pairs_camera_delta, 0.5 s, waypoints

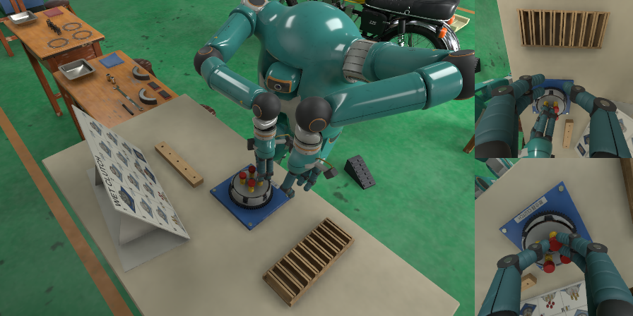R 72 45 979, -1 74 67, 20 66 -73, 10, tips 0 -14 144, 12 11 146, -12 14 146. L 151 76 819, 0 69 72, -76 47 -45, 27, tips 0 23 145, 12 -22 146, -12 -22 146. Base. Camera 848, 1 -69 -72

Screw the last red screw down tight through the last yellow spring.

R: position x=+5 y=+3 z=+0 rotation rx=-1.4 ry=+46.5 rz=+49.3 grip=-10 thumb thumb_x=+0 thumb_y=+19 thumb_z=-9 index index_x=+0 index_y=-15 index_z=-7 middle middle_x=+0 middle_y=-17 middle_z=-7 | L: position x=+0 y=+0 z=+0 grip=+1 thumb thumb_x=+0 thumb_y=+1 thumb_z=+0 index index_x=+0 index_y=-1 index_z=+0 middle middle_x=+0 middle_y=+0 middle_z=+0 | base forward=+0 left=+0 turn_left=+0.0
